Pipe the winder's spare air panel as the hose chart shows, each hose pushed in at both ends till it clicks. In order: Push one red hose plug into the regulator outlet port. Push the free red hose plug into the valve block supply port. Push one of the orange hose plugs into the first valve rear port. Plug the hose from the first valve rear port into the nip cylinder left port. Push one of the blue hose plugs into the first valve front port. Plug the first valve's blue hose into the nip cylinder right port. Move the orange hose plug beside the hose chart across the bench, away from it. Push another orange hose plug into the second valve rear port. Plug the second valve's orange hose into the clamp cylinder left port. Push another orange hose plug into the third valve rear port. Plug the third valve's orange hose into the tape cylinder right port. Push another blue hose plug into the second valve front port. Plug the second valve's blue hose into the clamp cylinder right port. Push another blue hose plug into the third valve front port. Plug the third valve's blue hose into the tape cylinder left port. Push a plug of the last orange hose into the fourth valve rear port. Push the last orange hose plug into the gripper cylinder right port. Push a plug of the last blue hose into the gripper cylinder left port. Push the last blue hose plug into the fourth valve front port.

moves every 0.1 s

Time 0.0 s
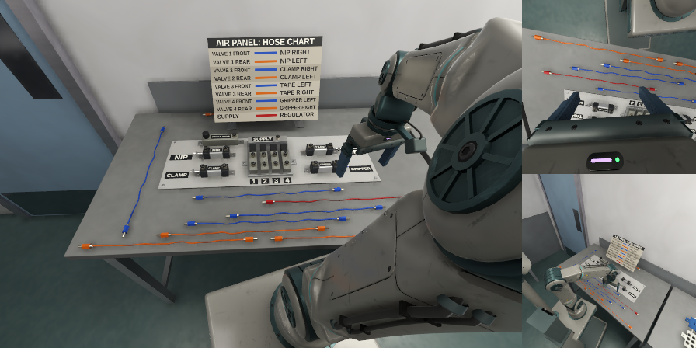C550 R560608341499600500405499470110e535522261

hold
B495500500
B482500500
B466500500
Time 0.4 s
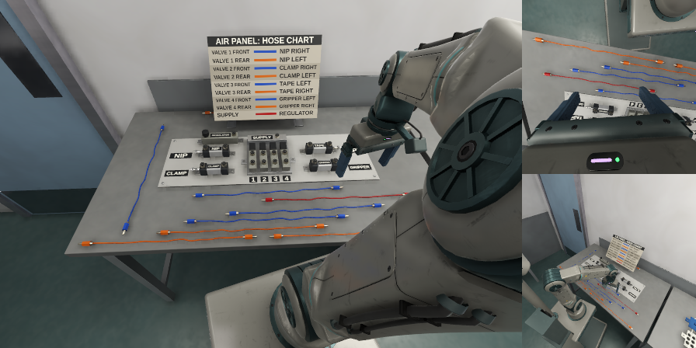C550 R560609340499600500405499470110e534522262

B454500500
B453500500
B462500499
B479500499
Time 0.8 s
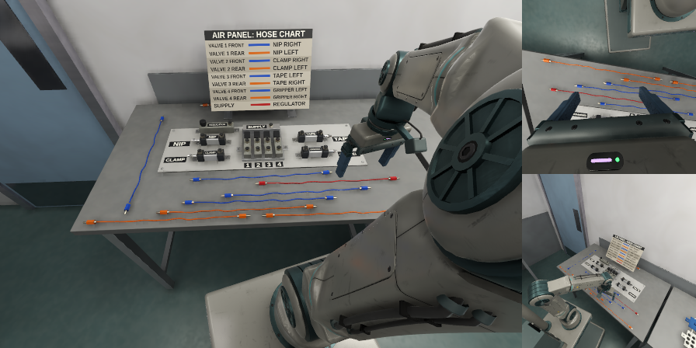C550 R560608341499600501405499470110e534522263

hold
hold
hold
hold
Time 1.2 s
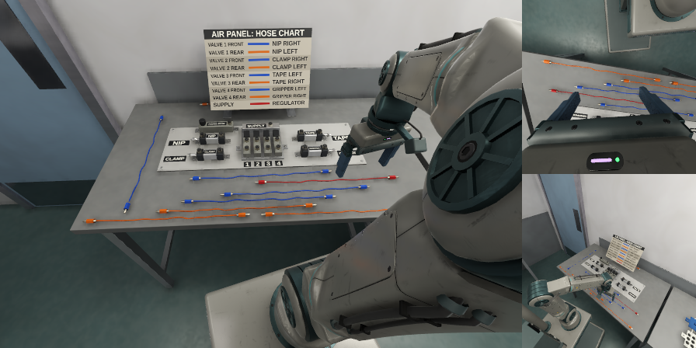C550 R560608341499600500405499470110e535522261

hold
hold
R488505507499502499460
R475511514498505499460
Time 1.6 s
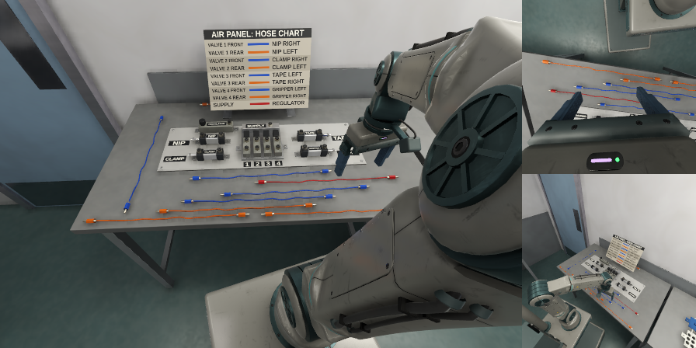C550 R557610343500600500404500472086e534522262

R464516520494514498460
R461517522490523498460
R462517522487528499469
R464517520486530500500
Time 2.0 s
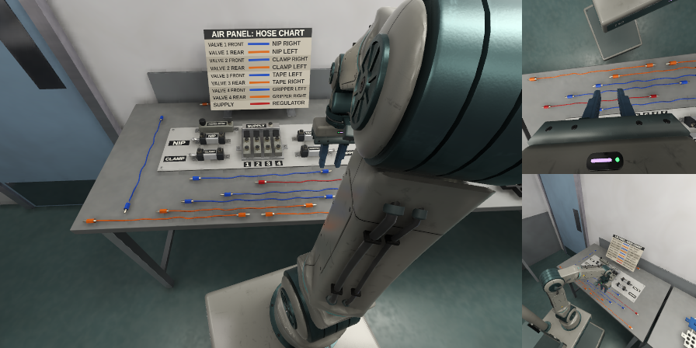C550 R542617351500599484400500503030e528521279

R468516518487531502500
R470516516487531503500
R472516516487530505500
R472516515488530507500
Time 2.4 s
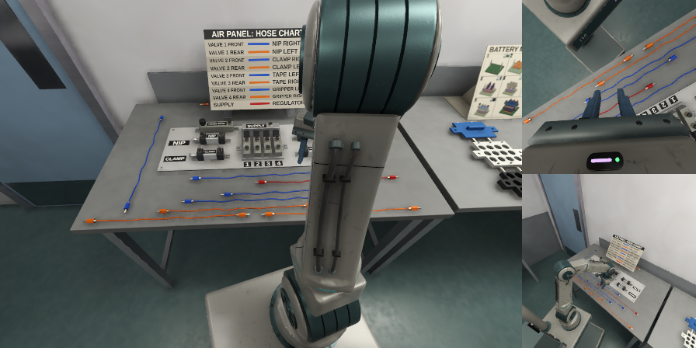C550 R529623357485594469411500545030e521525299

R473516515489531508500
R473516514489531509500
R474517515490531510500
R473518515492530511500
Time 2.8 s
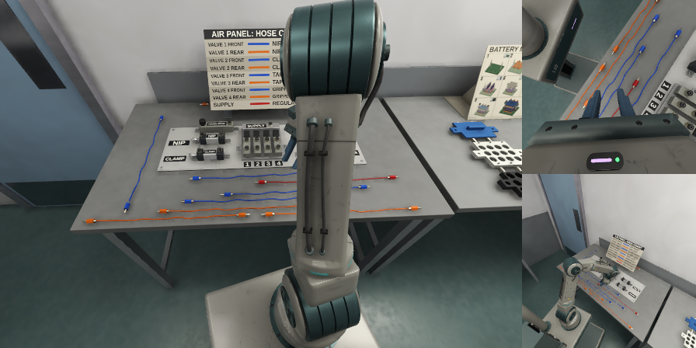C550 R518630363459585467438501579030e519530312

R473519514493530512500
R472521514494531513500
R472525515496531514500
R471529515498530514500e500512519
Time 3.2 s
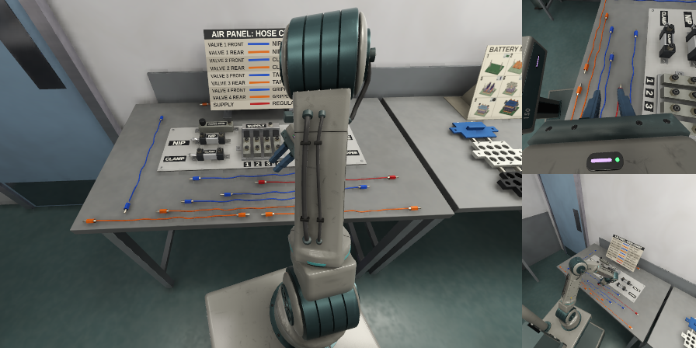C550 R507639370433573483476500597030e519535321

R474532514499527512500
R477534512500522510500
R486531508501513506500
R492525504
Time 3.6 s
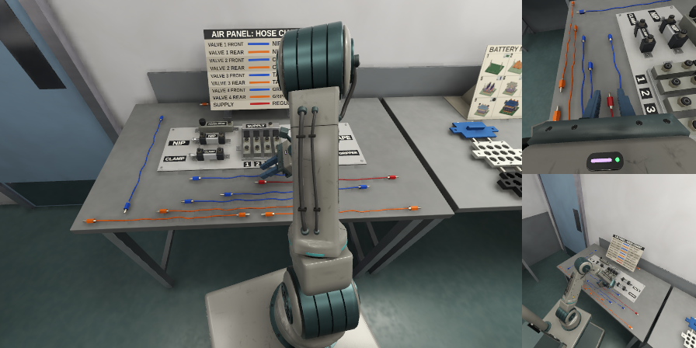C550 R499652374423564501502500600030e519541330

R497514501
R499506500500500500500
hold
hold
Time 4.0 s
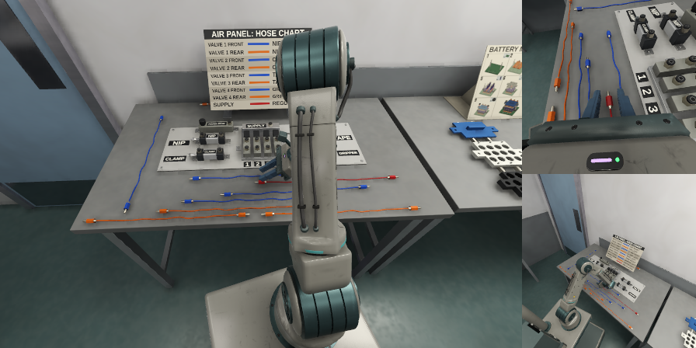C550 R499655374423564501502500600030e519543333

R500508499500496500494
R500516498500493500500
R500520499500494500500
R500518500
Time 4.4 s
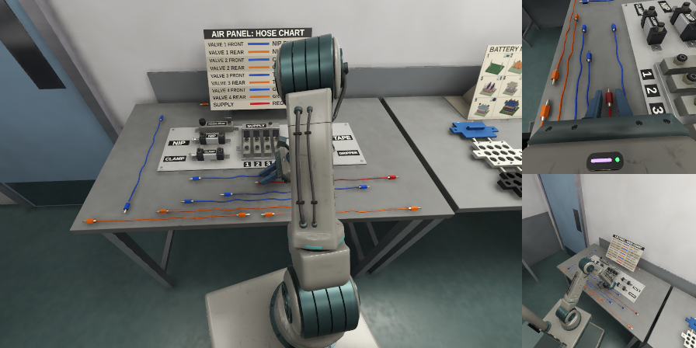C550 R499661374423564496495500600024e519547337

R500514499
R501511500
R501507500
R500505500
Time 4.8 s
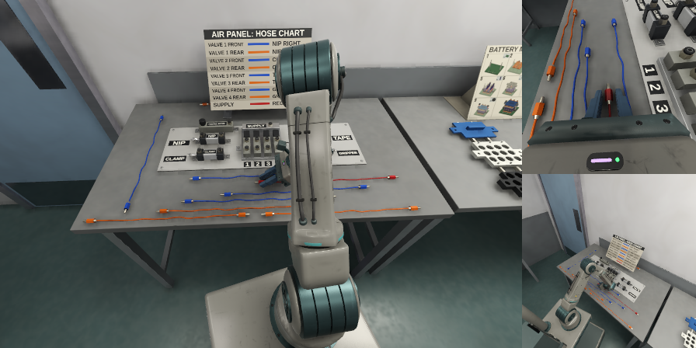C550 R499664374423563496495500600024e519550341

hold
hold
R500505500500500498476
hold
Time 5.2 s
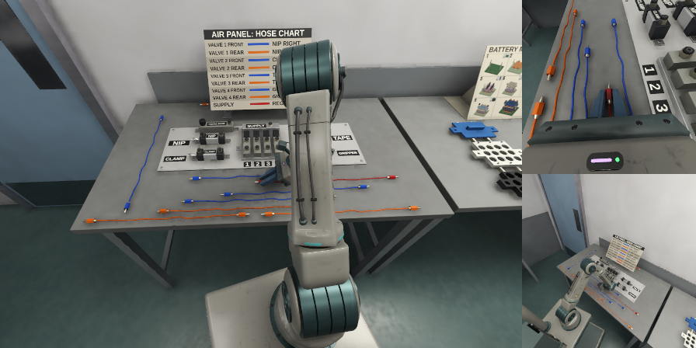C550 R499664374423563497495499600013e519550341

hold
hold
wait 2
R498489499500499498500
R497472499500498497500
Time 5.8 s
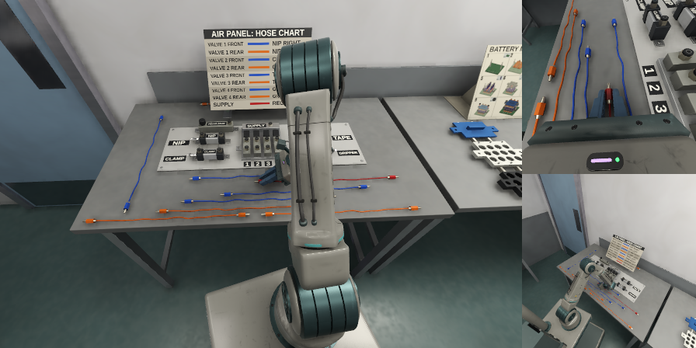C550 R498661374424565496494500600013e519549339

R492452498500495495500
R488442496500492492500
R481438495501489489500
R476438492502487487500
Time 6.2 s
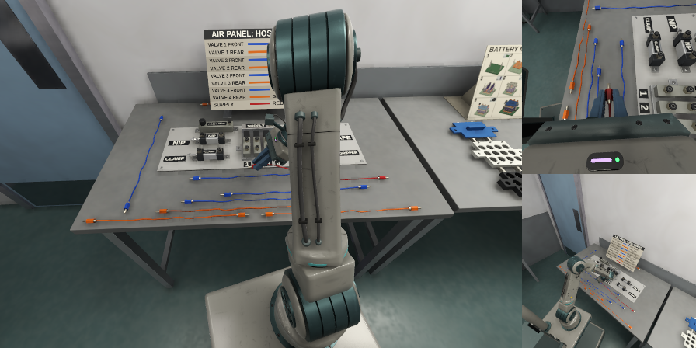C550 R493638372434574488482500598013e515535321

R471440491503486486500
R466442490504485485500
R462446489506483484500
R460448488507482484500
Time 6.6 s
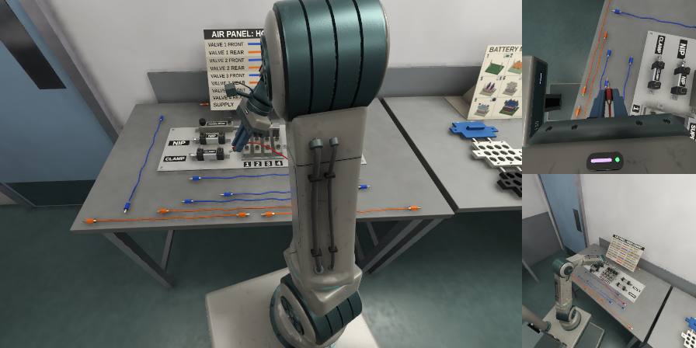C550 R481618368452586482464500593013e513526301

R458450488508482484500
R455452488509482484500
R452455488510481484500
R452460491512481484500
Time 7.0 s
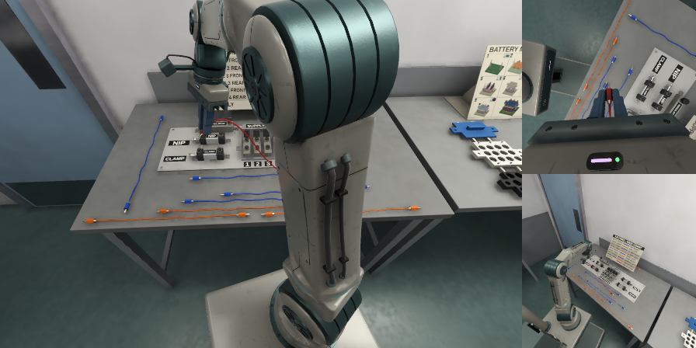C550 R460596362481597485438500578013e510524293

R460481505514480484500
R472506519515479485500
R494534531516478486500
R514551535518478487500e485505504
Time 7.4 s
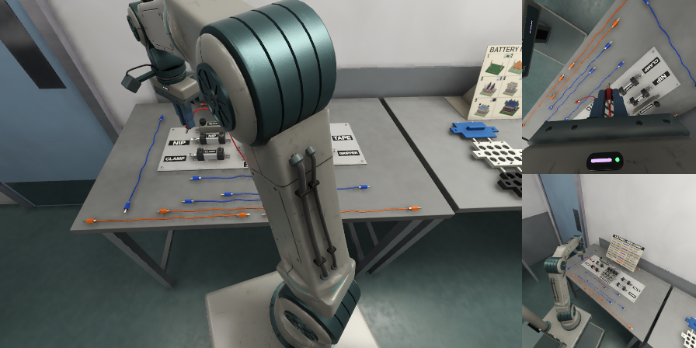C550 R451598368501600502420500560013e501527296

R527557538519478488500
R528556541520478490500
R526553547520479492500
R523547552519480494500
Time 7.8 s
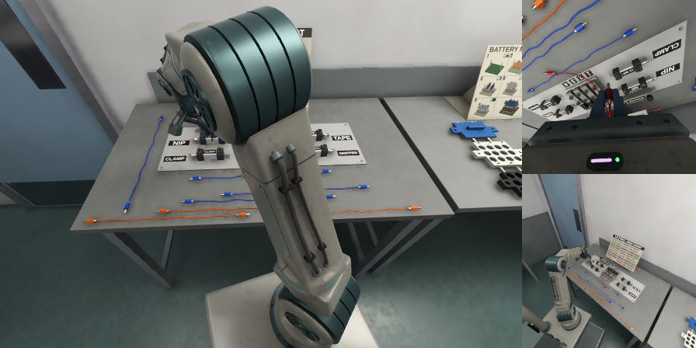C550 R461620385511595530406500533013e496529298

R519539560518481495500
R514531566518482496500
R508520570517483498500
R504510572515485499500
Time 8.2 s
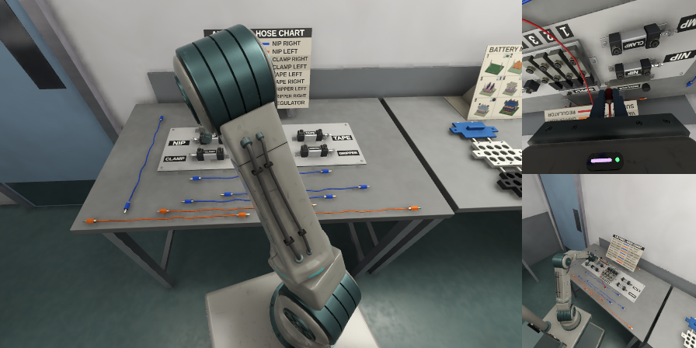C550 R466633414503582557400500506013e490536310

R502506570512488500500
R501507564509491500500
R501510554506495500500
R501513544
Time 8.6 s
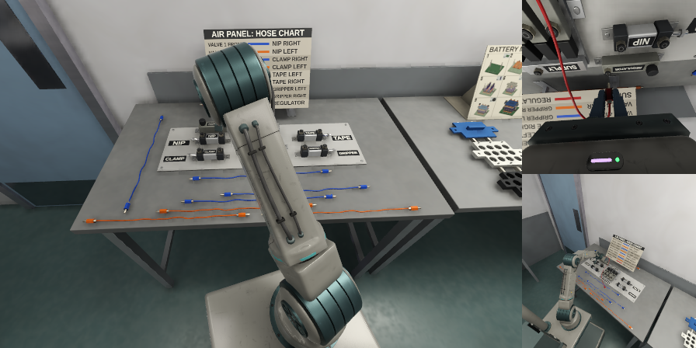C550 R465637439497576565400501495013e490547326

R501516531
R501516521
R502510510
hold
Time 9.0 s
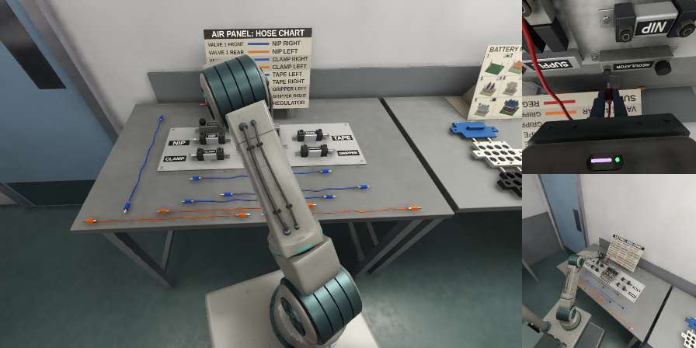C550 R465642446497575566400500495013e489554334

hold
hold
R500508499
R499515498
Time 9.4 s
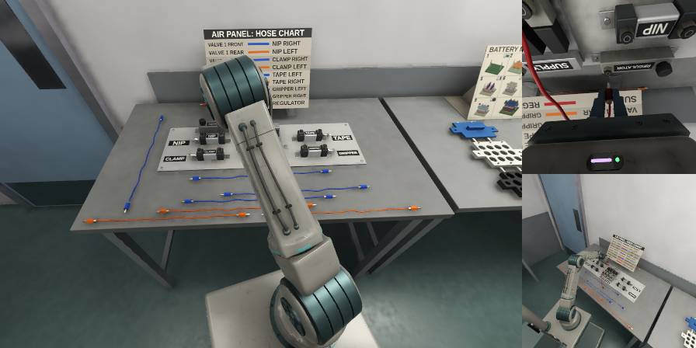C550 R465644446497575566400500495013e489554335

R499517498
R500513500
R500511500
R500511500
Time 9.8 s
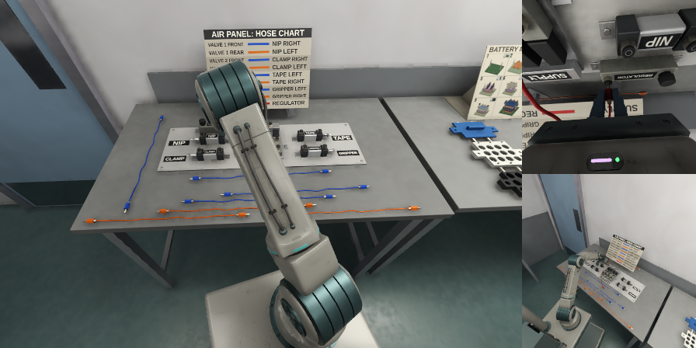C550 R465648446497575566400500496013e486557336

R499510500
hold
R500510500
hold
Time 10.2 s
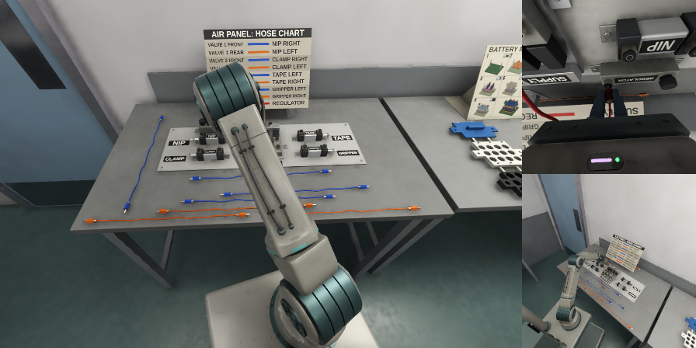C550 R465650446497575566400500496013e486558336

hold
R500508500
R499513500
R499518500
R499521500
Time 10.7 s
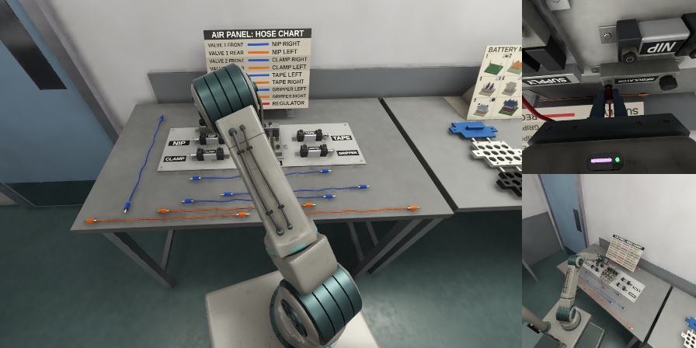C550 R465651446497574567400500496013e484559336

R499520501
R499517500
hold
hold
R499508500
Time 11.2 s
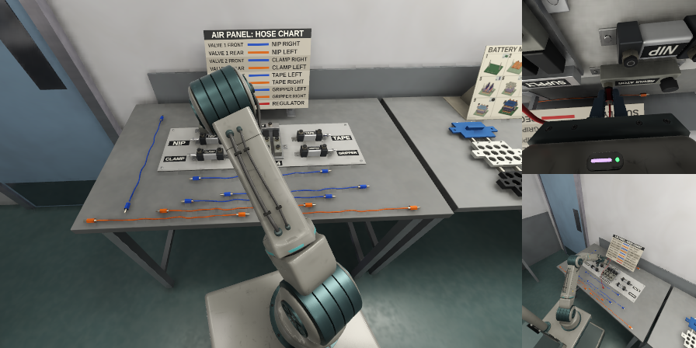C550 R465651446497573568400500496013e483559336

R499500500
R499498500
hold
hold
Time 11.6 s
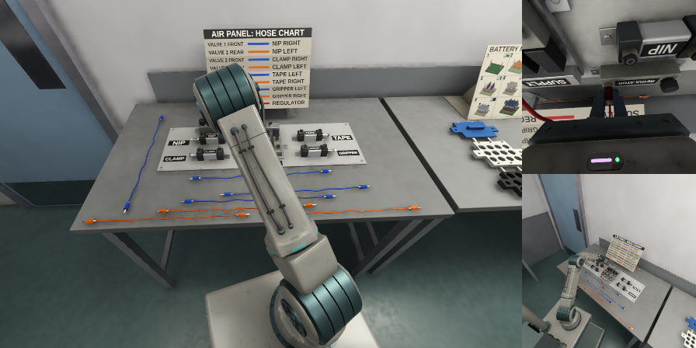C550 R465651445497575566400500496013e485558336

R499498500500500500511
hold
hold
R501500500
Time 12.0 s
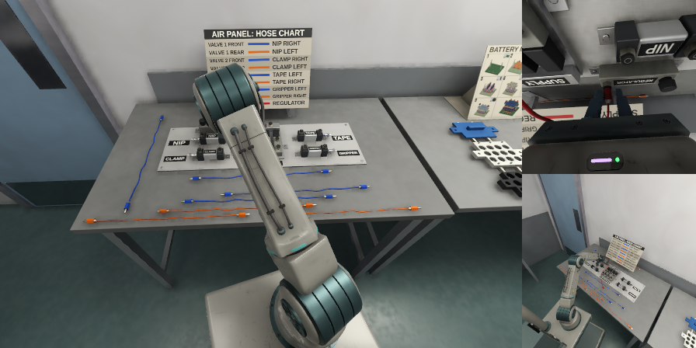C550 R465651446497575566400500496024e486558336

hold
hold
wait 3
R501500500
hold
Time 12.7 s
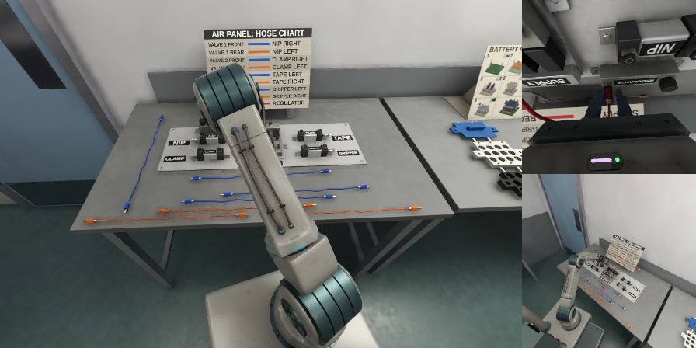C550 R465651446497575566400500496024e486558336

hold
hold
R501489489500500500506
R501477477
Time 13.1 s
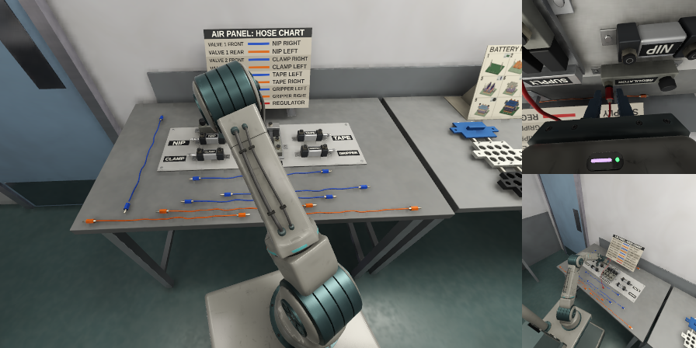C550 R466648443497575566400500496030e486557334

R502470460
R502473448497499500500
R503480437489496500500
R505485431480492499500
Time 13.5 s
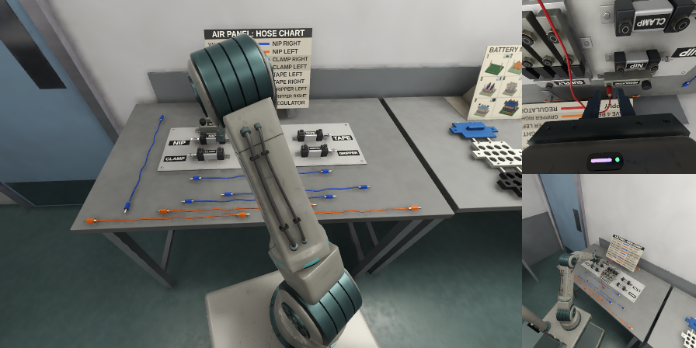C550 R467638421495581559400500492030e490542320

R509490430473489496500
R512492432469487494500
R518495438467486493500
R528496445467485493500
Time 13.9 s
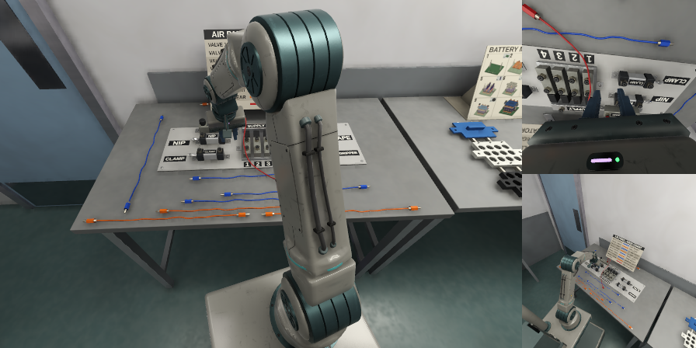C550 R473635395496598521404501473030e508533315

R539497453468486491500
R548498460468486489500
R555500467470486487500
R560501473473488487500
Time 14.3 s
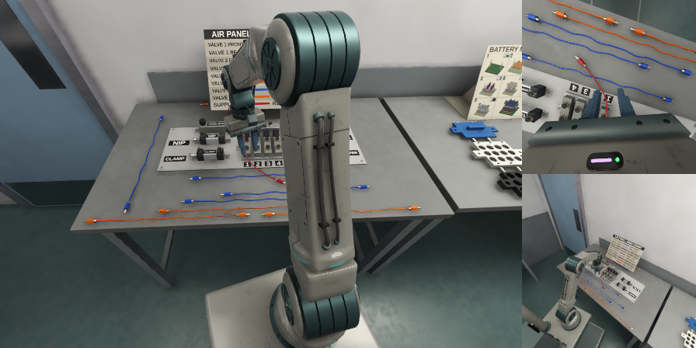C550 R492634379511597481411501454030e514534319

R557503478478490489500
R548505482484493492500
R536510487491496495500
R524512491
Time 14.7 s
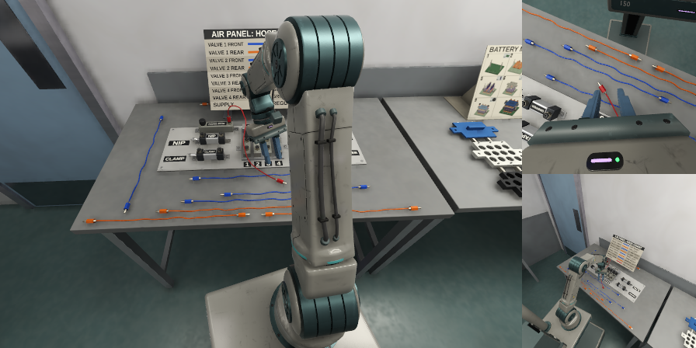C550 R510637373522591465415500447030e517536323

R512509495
hold
R501500500
hold
R501501500499498500500
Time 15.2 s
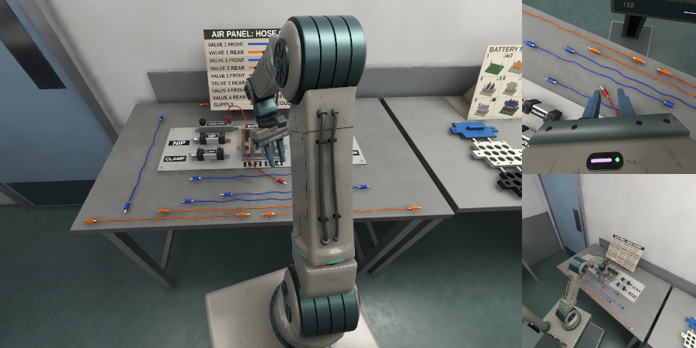C550 R512639372523591464415500447030e518536323

R503509502496491497500
R506517503492484494500
R506521504491479492500
R505519503491477491500
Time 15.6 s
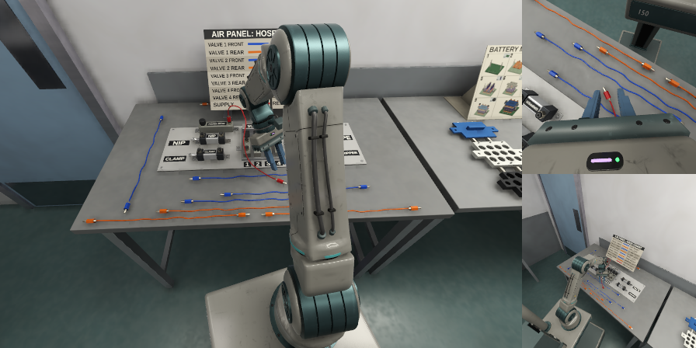C550 R514644373535586462427500432030e515541329

R504516502492477490500
R503516502492477490500
R503517502493477489500
R503518501494477489500
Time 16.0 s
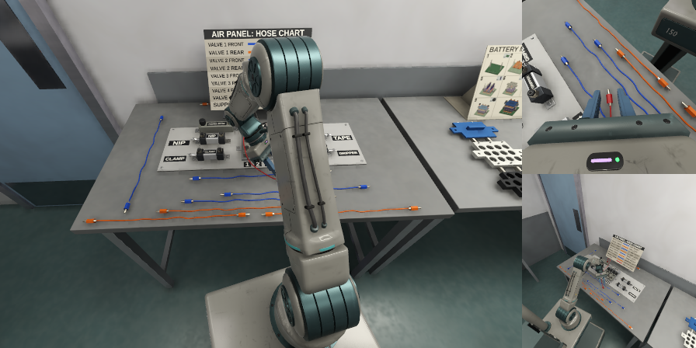C550 R516651374558575469453500412030e508547334

R502520501496478488500
R501522501497480489500
R500521500498487493500
R500519500e495512509
